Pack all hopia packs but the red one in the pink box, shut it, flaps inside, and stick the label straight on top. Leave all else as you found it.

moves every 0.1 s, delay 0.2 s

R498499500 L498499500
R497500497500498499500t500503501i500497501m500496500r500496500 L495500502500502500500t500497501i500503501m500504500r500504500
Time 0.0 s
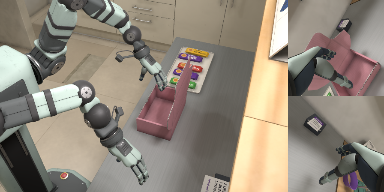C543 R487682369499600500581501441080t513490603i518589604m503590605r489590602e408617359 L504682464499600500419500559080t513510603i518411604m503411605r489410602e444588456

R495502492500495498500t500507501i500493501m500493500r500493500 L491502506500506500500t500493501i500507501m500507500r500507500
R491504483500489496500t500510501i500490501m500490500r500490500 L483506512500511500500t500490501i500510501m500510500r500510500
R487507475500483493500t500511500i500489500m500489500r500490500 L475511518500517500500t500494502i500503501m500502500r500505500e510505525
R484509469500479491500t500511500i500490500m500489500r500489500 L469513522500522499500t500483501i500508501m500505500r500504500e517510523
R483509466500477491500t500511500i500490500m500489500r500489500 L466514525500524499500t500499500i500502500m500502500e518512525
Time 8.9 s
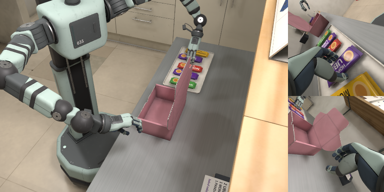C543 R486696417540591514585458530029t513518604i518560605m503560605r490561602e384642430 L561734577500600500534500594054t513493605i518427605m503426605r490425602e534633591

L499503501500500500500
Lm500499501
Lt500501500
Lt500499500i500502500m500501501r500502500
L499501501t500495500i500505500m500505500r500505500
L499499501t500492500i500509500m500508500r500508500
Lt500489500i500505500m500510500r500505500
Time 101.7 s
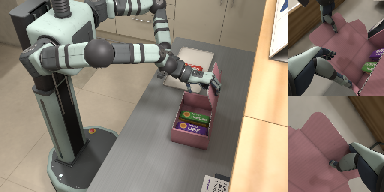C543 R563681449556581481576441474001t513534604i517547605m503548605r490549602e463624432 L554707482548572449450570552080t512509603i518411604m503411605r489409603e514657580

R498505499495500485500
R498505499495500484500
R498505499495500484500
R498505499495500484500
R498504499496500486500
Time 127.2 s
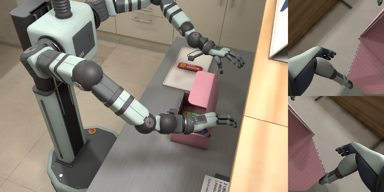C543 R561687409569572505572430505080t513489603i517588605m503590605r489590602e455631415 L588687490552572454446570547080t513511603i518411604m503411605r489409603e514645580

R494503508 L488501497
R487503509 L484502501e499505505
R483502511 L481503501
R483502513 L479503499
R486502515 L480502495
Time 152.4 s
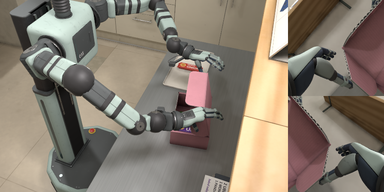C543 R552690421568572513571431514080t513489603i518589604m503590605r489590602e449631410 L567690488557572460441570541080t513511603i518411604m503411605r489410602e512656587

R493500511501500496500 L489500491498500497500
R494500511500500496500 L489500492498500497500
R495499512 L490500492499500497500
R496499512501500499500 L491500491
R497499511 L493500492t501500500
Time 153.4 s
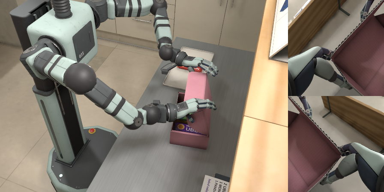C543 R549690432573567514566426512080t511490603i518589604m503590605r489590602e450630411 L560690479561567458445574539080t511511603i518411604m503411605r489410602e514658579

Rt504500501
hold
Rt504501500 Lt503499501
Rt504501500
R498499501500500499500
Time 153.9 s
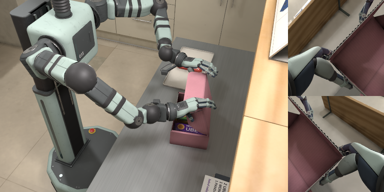C543 R549690432573567514566426513080t512489603i518589604m503590605r489590602e450630411 L560691479561567458445574538080t512511603i518411604m503411605r489410602e514658578

R497500502499499498500 L496500500500502499500
R495502502499497498500t503502501 L494502500500504497500
R493504503499496497500 L492504500501505496500
R491506503498496497500 L491506500501505496500t503499500
R491507503497496497500 L491507500501504496500e499509500
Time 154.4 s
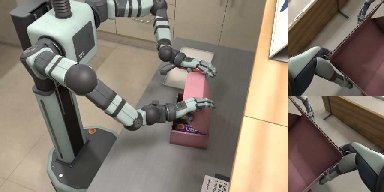C543 R548691433574565516564424516080t513490603i518589604m503590605r489590602e450631411 L559691479561565455449576541080t512510603i518411604m503411605r489410602e514659578

R492506504497496497500 L492506500501504496500
R495503502t502500500 L494503501
R498500501500499499500
L499500500
Lt502499500
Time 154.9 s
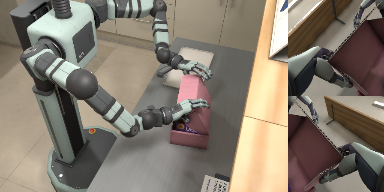C543 R545693434576563518559422523080t514490603i518589604m503590605r489590602e451635410 L555694479562563452456578545080t513510603i518411604m503411605r489410602e514661579

Rt502500500
Rt503499500
Lt502499501
R498500500 Lt502498501
Rt502500500
Lt502497500
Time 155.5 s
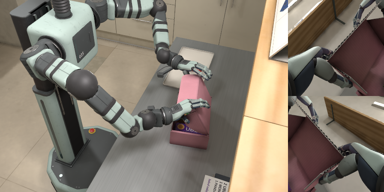C543 R545693434576563518559422523080t514489603i518589604m503590605r489590602e451636410 L555694479562563452456578545080t513509603i518411604m503411605r489410602e514661579

hold
Rt501501500
R499499501 Lt502498500
hold
hold
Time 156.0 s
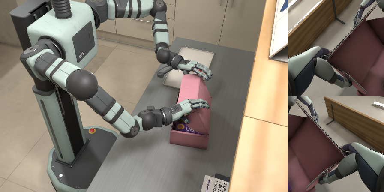C543 R545694434576563518559422523080t514489603i518589604m503590605r489590602e451636410 L555694479562563452456578545080t513507603i518411604m503411605r489410602e514661579

Rt502501500
hold
Rt502502500
Rt504502500
Rt504502501
Rt503503501
Rt502504501
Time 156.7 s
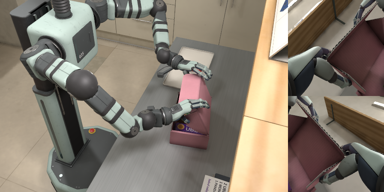C543 R545694434576563518559422523080t514491603i518589604m503590605r489590602e451636410 L555694479562563452456578545080t513506603i518411604m503411605r489410602e514661579

Rt501504501
Rt501504501
hold
hold
hold
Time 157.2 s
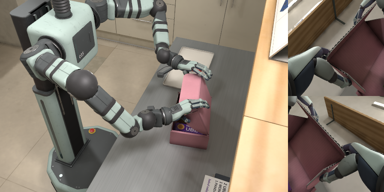C543 R545694434576563518559422523080t515494604i518589604m503590605r489590602e451636410 L555694479562563452456578545080t513506603i518411604m503411605r489410602e514661579

hold
Rt501501500 Lt503500500
Rt501500499
Rt501499499
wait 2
Rt502500500
hold
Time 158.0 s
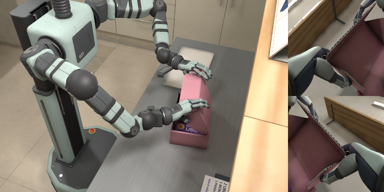C543 R545694434576563518559422523080t514493603i518589604m503590605r489590602e451636410 L555694479562563452456578545080t514506603i518411604m503411605r489410602e514661579

Lt502500500
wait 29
R497502501499499499500 L496502500500501499500
R494505502498498498500t501500500 L493505500501502497500t503500500
R492508503497497497500 L492508500502503496500
R492509504497496497500 L491509500502504496500
R493510503496495497500 L492510501502504496500
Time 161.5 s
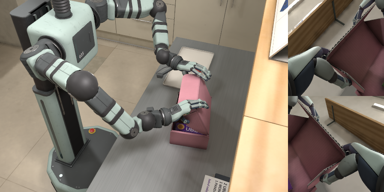C543 R544695435576562518557422525080t514493603i518589604m503590605r489590602e451637410 L554695479562562452458578547080t514506603i518411604m503411605r489410602e514662579

R493510502496496497500 L493510501502504496500
R494508502497497498500i499500500 L495508501501504497500
R496506501498498498500 L496506501501503498500
L497504501i500501500
R499501500 L499502500500500499500t501499500
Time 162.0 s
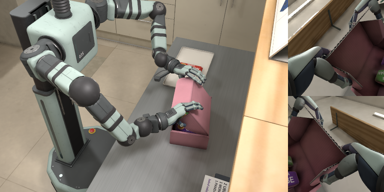C543 R541700436578559520551421534080t514493603i518590604m503590605r489590602e452642409 L551700479563559449468579552080t515506603i518410604m503411605r489410602e513665579

hold
L499499500
hold
Ri501499501
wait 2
Lt500500501
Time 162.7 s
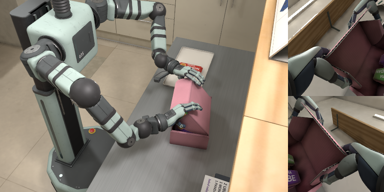C543 R540701436578559520550421535080t514493603i517590604m503590605r489590602e452643409 L550701479563559449469579553080t515506603i518411604m503411605r489410602e513665579

hold
Lt500499500
hold
Ri500499500
Lt501499500
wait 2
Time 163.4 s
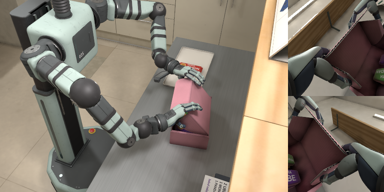C543 R541701436578559520550421535080t514493603i518588604m503590605r489590602e452643409 L550701479563559449469579553080t514506603i518411604m503411605r489410602e513665579

hold
Ri499501500
Ri499500500
Ri499499500
Ri500497500
Ri500497501
Ri501501500
Li500502500
Ri501502500 Li499503501
Rt501501500 Li499504501
Ri500501500 Li500501501
Ri500499500 Li500499500
hold
Li501499499
Ri500499500
hold
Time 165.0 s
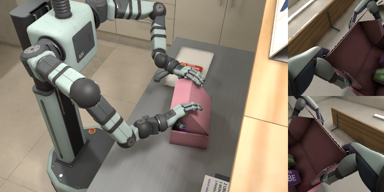C543 R540701436578559520550421535080t514493603i518589604m503590605r489590602e452643409 L550701479563559449469579553080t513506603i517412604m503411605r489410602e513665579

hold
Li500499501
Ri500501500
Lt502500500i499501501
Li499501501
hold
L499499502t501496501i500507502m500503500r500504500
L500495506i500507502
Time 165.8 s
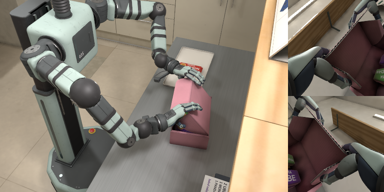C543 R540701436578559520550421535080t514494603i518590604m503590605r489590602e452643409 L550701479563559449470579553080t514507603i518409603m503411605r489410602e513665579

L501489510500500501500i500506502
L502482514501499503500i500502501
L501478514503498506500i500498499m500501500
Rt501500500 L498478509506496512500t499502501i500497499
Rt501500500i500499501 L495481503508495516500t498504501i500497499
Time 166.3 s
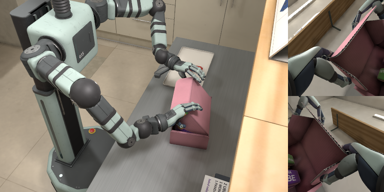C543 R541701436578559520550421535080t514494603i518590604m503590605r489590602e452643409 L551697483562560450467578554075t514503603i517418606m503414605r489414602e512661584

L495484501509495517500e498455499
L496486502509494516500i500499500e499452488
L496485502509493517500e499455481
Rt500501500i500498501 L496485502510493519500
L496487500511493521500
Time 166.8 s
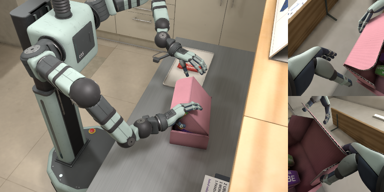C543 R541700436579558520550421535080t514493603i518590604m503590605r489590602e452643409 L549687486545583466442556559080t513507604i517414605m503414605r489414602e511635584

L496490496511493521500
Rt501500500 L496498486512493520500
L496507475513494519500
L496512469514495519500
L496514467513496519500
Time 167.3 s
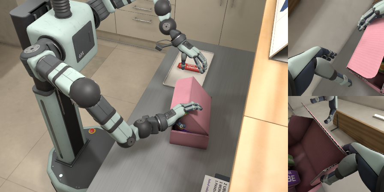C543 R540700436579559520550421535080t513493602i518590604m503590605r489590602e452643409 L547683484517598487422521559079t513507604i517415605m503414605r489414602e510622570

L496512472510497516500
Ri499498501 L496508481508498511500
L498504491504499506500
L499501498
Ri500498501
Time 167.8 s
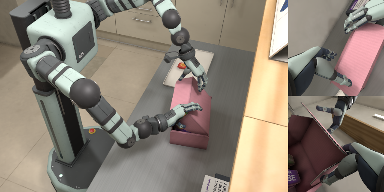C543 R540701436578559520550421535080t513493602i518590604m503590605r489590602e452643409 L544689469486599509417483553079t513507604i517415605m503414605r489414602e507622539

hold
hold
hold
hold
L500500502
hold
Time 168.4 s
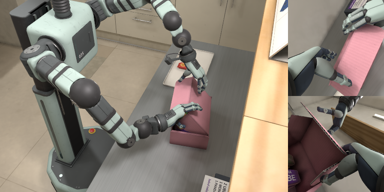C543 R540701436578559520550421535080t513493602i517589604m503590605r489590602e452643409 L544689468484598510417482553079t513507604i517415605m503414605r489414602e506622537

hold
Ri501499500
Rt502501500
Ri501500500
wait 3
Ri500500499
hold
Ri499500499
Ri499499500
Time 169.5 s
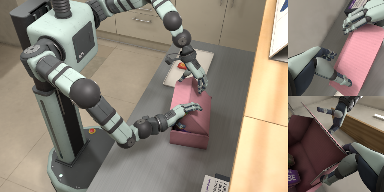C543 R540701436578559520550421535080t513493602i518589604m503590605r489590602e452643409 L544689468484598510417482553079t513507604i517415605m503414605r489414602e507622537

Ri499498501
Ri500498502
Ri500498502
Ri501499500
hold
